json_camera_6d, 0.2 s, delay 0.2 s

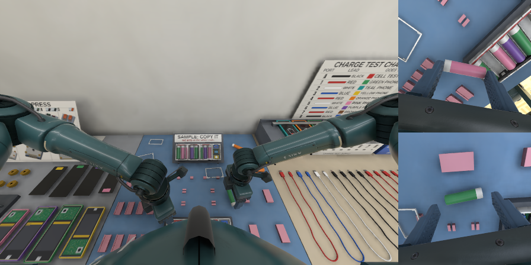R 130 237 512, 0 75 66, 17 65 -74, 80. L -110 252 434, 0 74 67, 52 57 -63, 65. Base. Head 0 41. Camera 563, 0 -75 -66
{"right": {"position": [0.130, 0.237, 0.512], "rotation": [0.985, -0.113, 0.128, 0.171, 0.655, -0.736], "gripper": 0.080}, "left": {"position": [-0.110, 0.252, 0.434], "rotation": [0.855, -0.346, 0.387, 0.519, 0.573, -0.634], "gripper": 0.065}, "base": [0.000, 0.000, 0.000], "head": [0.000, 0.721]}

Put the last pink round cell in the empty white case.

{"right": {"position": [0.130, 0.237, 0.512], "rotation": [0.985, -0.112, 0.128, 0.170, 0.655, -0.736], "gripper": 0.080}, "left": {"position": [-0.080, 0.299, 0.409], "rotation": [1.000, -0.010, 0.017, 0.019, 0.667, -0.745], "gripper": 0.062}, "base": [0.000, 0.000, 0.000], "head": [-0.002, 0.720]}
